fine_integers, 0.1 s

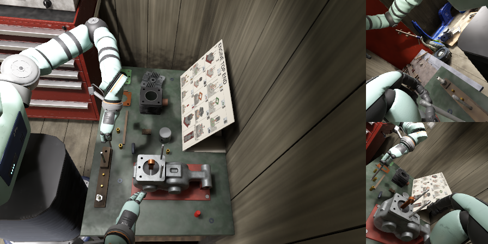R 474 -184 1082, 7 19 -98, 37 91 21, 81, tips 13 -10 103, 18 89 104, 3 90 105. L 369 92 974, 0 -4 -100, 9 100 -4, 0, tips 15 -30 90, 17 -45 92, 5 -37 53. Base. Camera 512 -331 1797, 12 51 -85, 99 -2 13
47434,-18388,108165,5872,30326,3207,8060,1273,-1037,10330,1781,8900,10427,342,8964,10527,36867,9171,97372,-1346,-31360,614,0,1491,-2998,9016,1750,-4509,9173,520,-3733,5325,0,0,0

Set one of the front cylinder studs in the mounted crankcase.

47428,-18385,108174,5871,30327,3230,8060,1258,-1031,10331,1784,8896,10429,337,8961,10529,39027,8066,100985,700,-31411,674,0,1675,-3901,8533,1723,-3631,8628,519,-3692,5370,1,-8,-1
